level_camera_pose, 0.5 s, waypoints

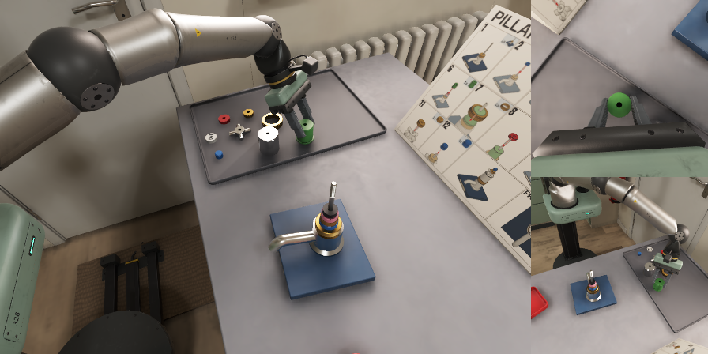R 53 482 557, 37 90 -24, -54 0 -84, 38. Base. Camera 530, -7 76 64, 100 9 0
R513620389537590476446500416038 B500500500

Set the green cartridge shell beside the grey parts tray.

R513623390537590476446500416054
